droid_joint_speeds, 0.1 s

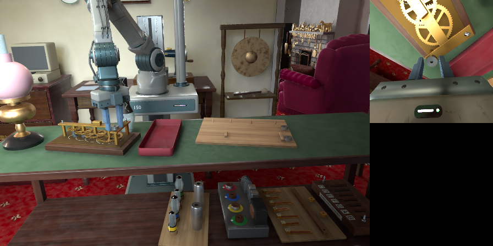R joints 38 39 38 102 -31 50 -28, 564 -95 95, 0 0 -100, -66 75 0, 34. Torso joints 496. Base. Camera 1424 98 398, -94 4 -33, 5 100 -3

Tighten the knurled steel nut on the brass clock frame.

[0.24, 0.12, 0.36, 0.03, -0.36, 0.12, -1.59, 0.69, 0.000, 0.000, 0.000, 0.00]
